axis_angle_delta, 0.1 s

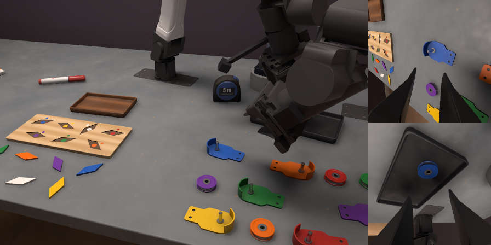R 165 58 73, -27 34 -90, -79 -61 1, 54. L 348 54 94, -4 -69 -72, 4 72 -69, 38. Camera 844 162 400, -75 -39 -53, -44 90 -3

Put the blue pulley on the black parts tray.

right position: 0.2 -0.3 1.8
left position: 0.0 0.1 0.3; rotation: 0.09 0.50 -0.86 0.1
